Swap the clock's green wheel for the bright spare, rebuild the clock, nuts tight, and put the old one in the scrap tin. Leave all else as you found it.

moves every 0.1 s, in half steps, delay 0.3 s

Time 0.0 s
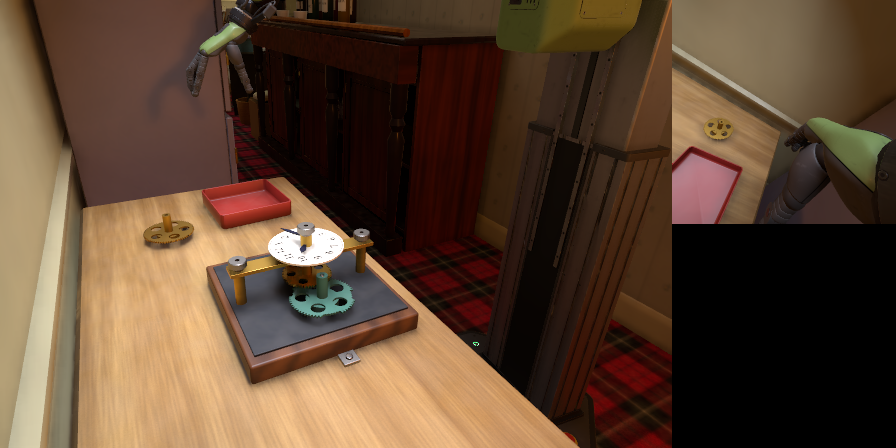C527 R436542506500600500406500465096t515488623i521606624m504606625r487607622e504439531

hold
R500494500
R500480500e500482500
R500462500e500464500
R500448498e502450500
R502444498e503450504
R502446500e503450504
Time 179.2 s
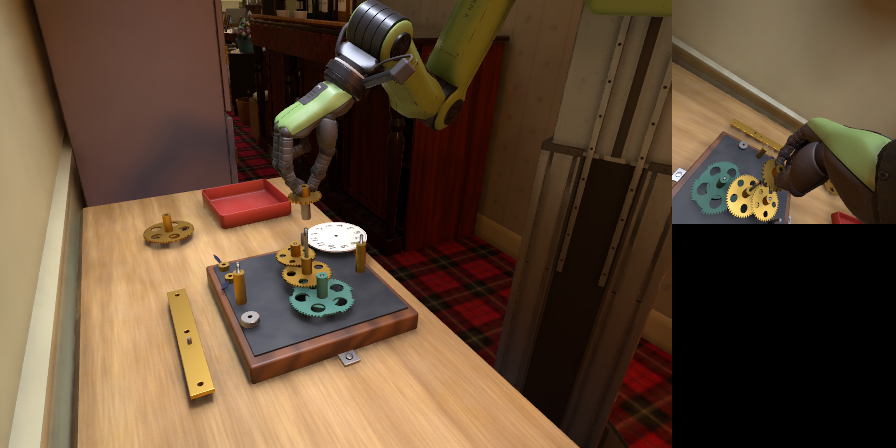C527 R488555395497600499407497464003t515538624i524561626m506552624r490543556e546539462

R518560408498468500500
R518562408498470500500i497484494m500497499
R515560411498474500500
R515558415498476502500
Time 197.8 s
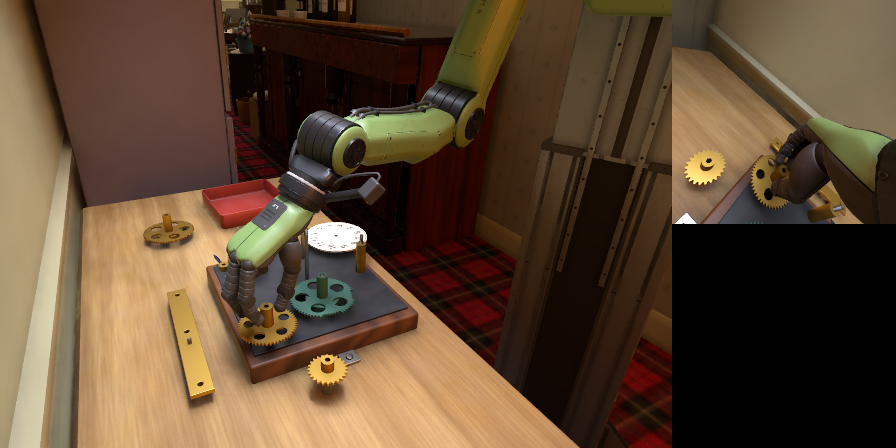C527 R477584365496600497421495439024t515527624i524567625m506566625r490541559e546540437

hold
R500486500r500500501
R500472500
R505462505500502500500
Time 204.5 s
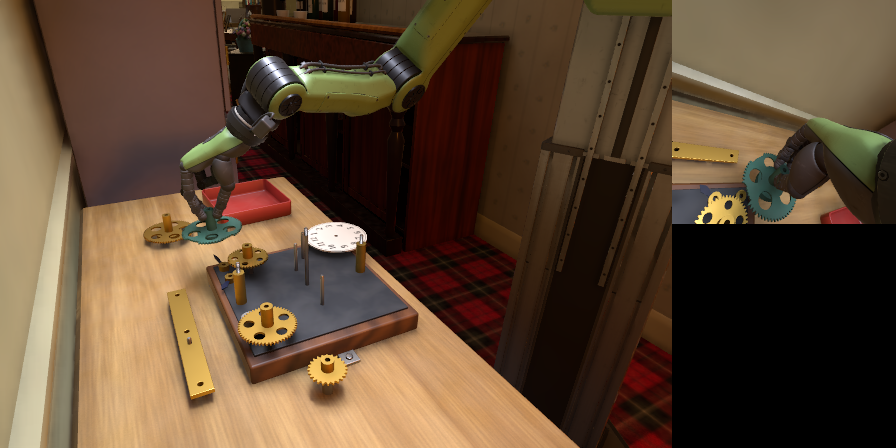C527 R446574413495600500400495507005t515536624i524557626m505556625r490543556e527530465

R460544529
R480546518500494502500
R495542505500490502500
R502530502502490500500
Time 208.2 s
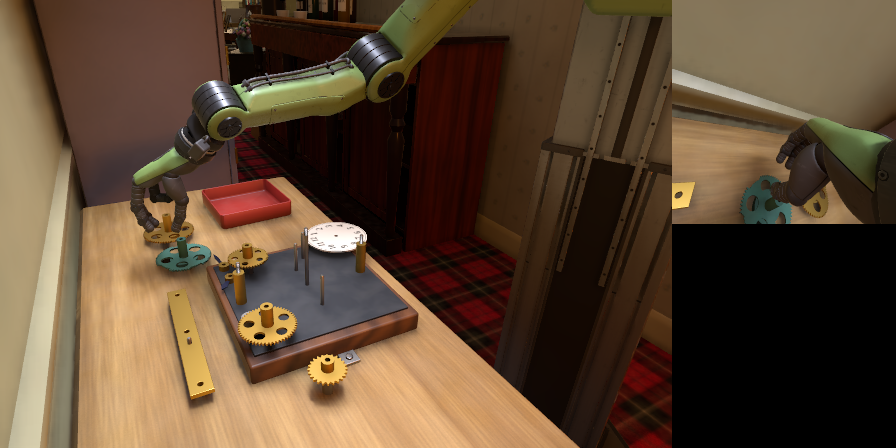C527 R426582418495600501401495512027t515526624i524568625m506568625r490540566e516524454

B514500471
R498500502 B523499453
B528499443
R498504502 B529498443
B525499452
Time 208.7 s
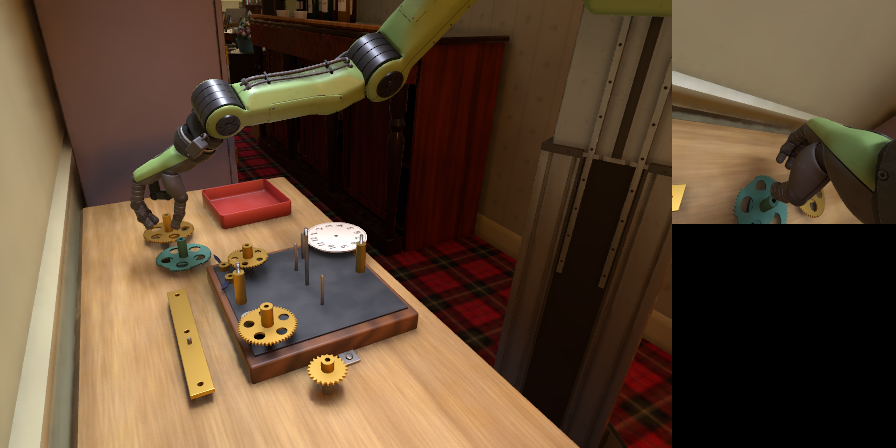C527 R425581423495600501401495516027t515526624i524568625m506568625r490540566e515524455

B516499469
R502496498
R502496496
hold
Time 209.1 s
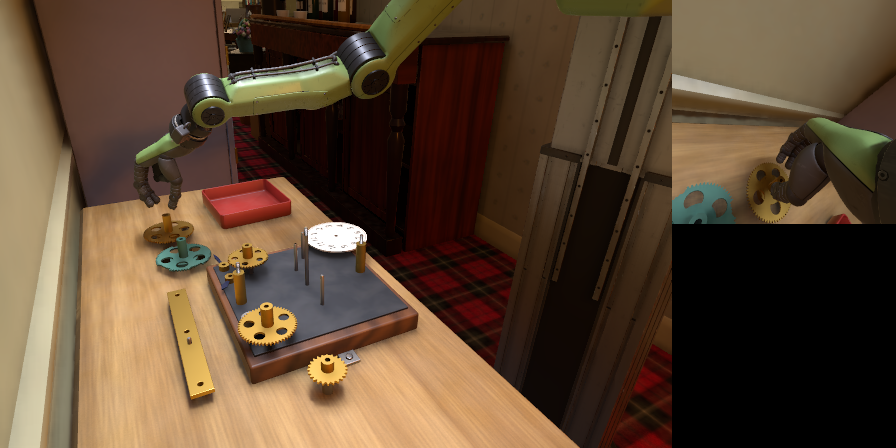C527 R416582445495600502405495531027t515526624i524568625m506568625r490540566e512524463

hold
hold
hold
hold
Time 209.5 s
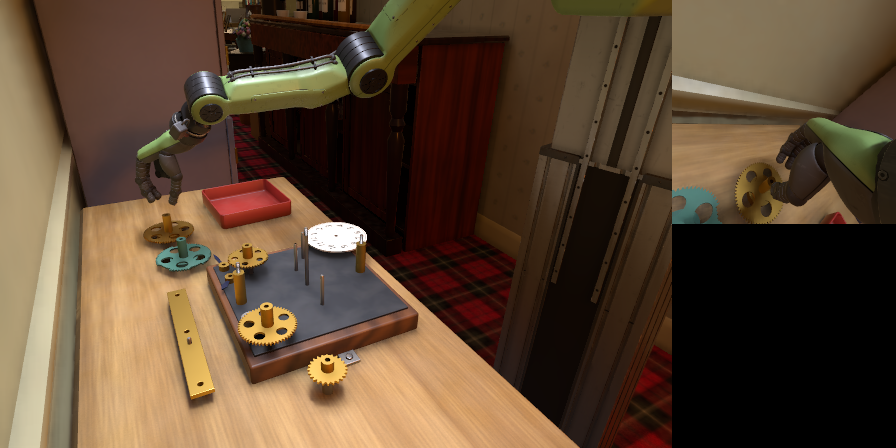C527 R416581448495600501406495533027t515526624i524568625m506568625r490540566e511523464

R502498500
hold
hold
R500510500500498500500
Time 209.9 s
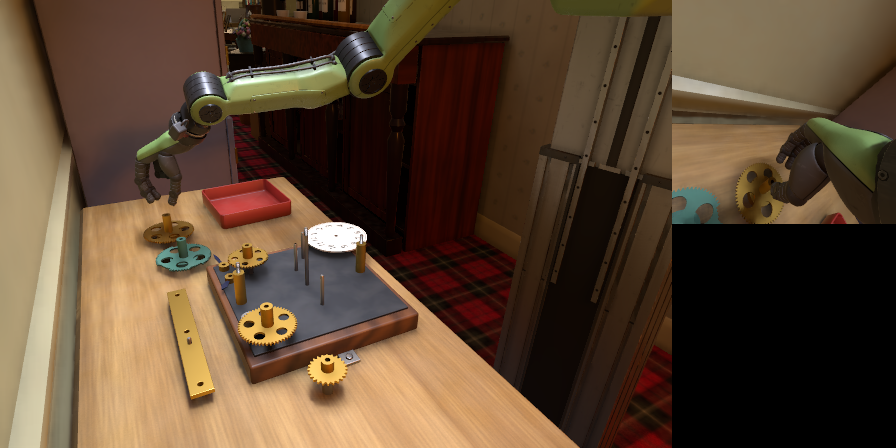C527 R416582448495600501406495533027t515526624i524568625m506568625r490540566e511523464

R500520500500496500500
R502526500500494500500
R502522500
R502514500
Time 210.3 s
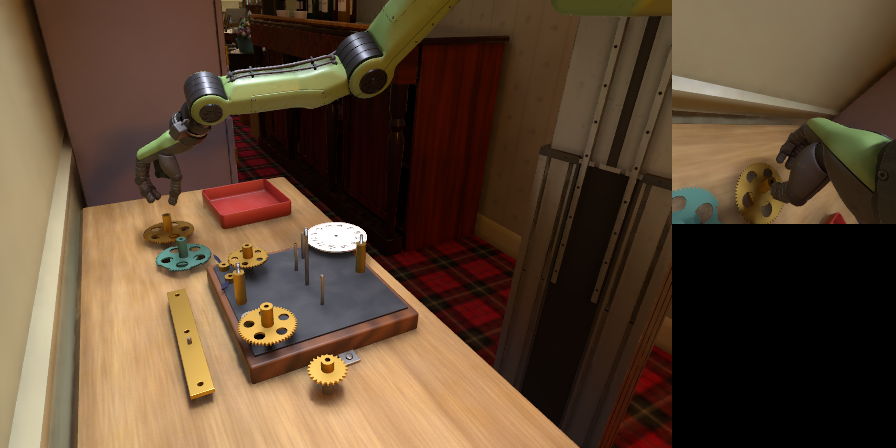C527 R416582448495600502405495532027t515526624i524568625m506568625r490540566e511524464

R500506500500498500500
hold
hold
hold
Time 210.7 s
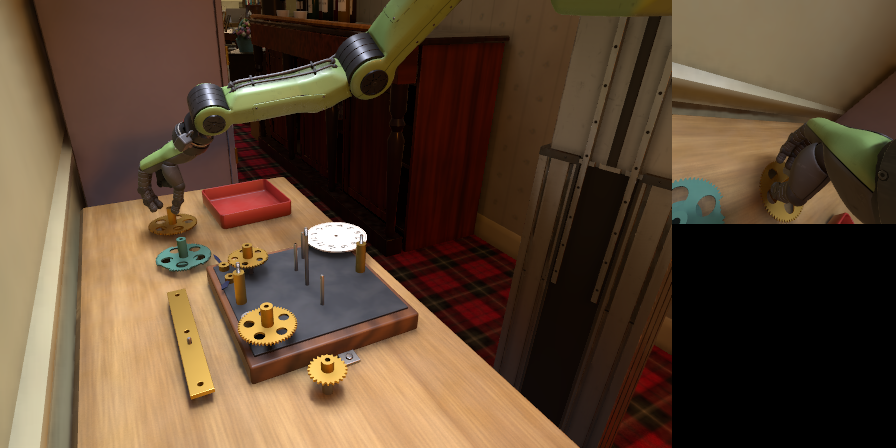C527 R416587448495600501405495530027t515526624i524568625m506568625r490540566e512524463

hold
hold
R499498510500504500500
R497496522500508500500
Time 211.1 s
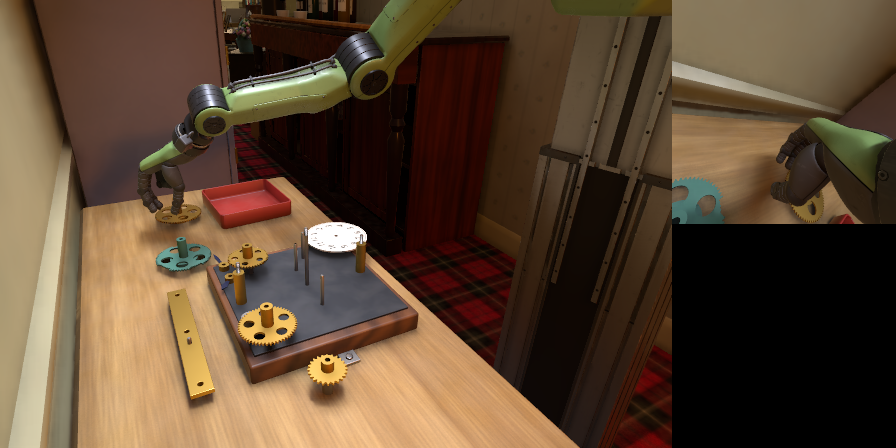C527 R416587448495600502404495529027t515526624i524568625m506568625r490540566e512524462

R497494538500512500500
R496494548500516500500
R496496560500520500500
R496498564500522500500
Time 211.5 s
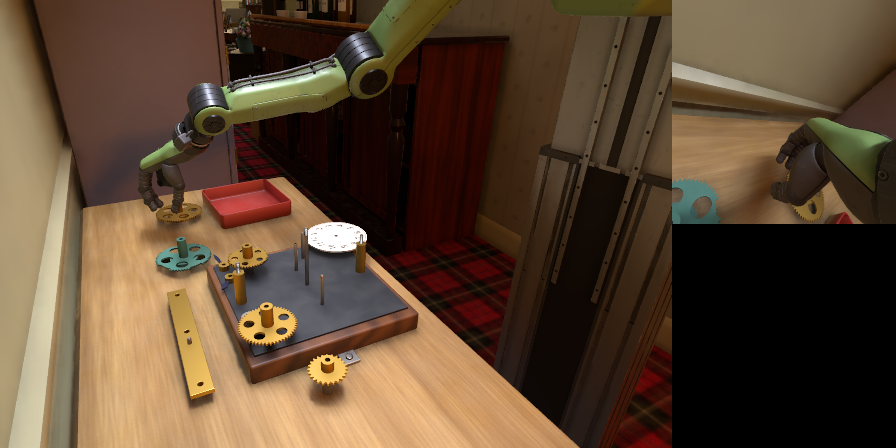C527 R416586450495600502405495531027t515526624i524568625m506568625r490540566e511524463

R496500562500520500500
R495502554500518500500
R497504540500512500500
R499504526500506500500
